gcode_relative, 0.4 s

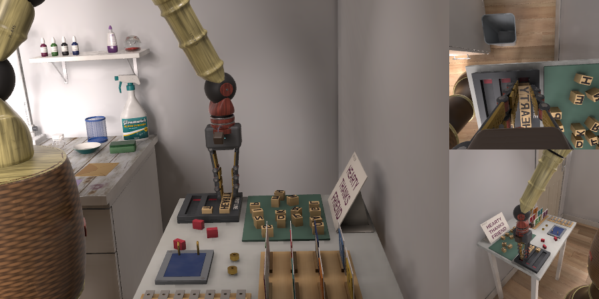R 585 73 43, 1 0 -100, 92 -39 1, 26. Base. Camera 178 -1300 550, 27 92 -27, 95 -30 -6

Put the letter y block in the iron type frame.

G91 G1 X0.0 Y0.0 Z0.0 A0.0 B0.0 C0.0 S29.8
